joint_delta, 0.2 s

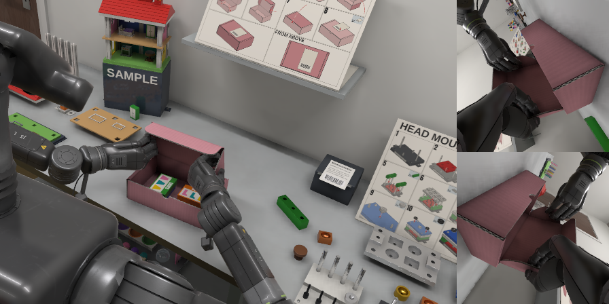R joints 39 40 -46 118 7 -33 -38, 570 -102 134, 98 -8 -18, 9 100 3, 0, tips 16 37 123, 21 49 124, 3 50 125, -12 53 120, -28 50 108. L joints 87 49 -109 120 -33 -45 30, 559 102 130, 99 10 -14, -11 99 -5, 0, tips 14 -39 123, 22 -51 125, 5 -55 122, -12 -59 121, -26 -56 109. Torso joints 224. Base. Camera -232 -383 793, 78 25 -58, 39 -91 13

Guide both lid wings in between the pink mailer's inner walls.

R446452533531416440522500t501525489i498485493m501489494r500500500l500499500 L494474502522541428480500t504484494i498515493m500502499r500500500l499500500 B500500500
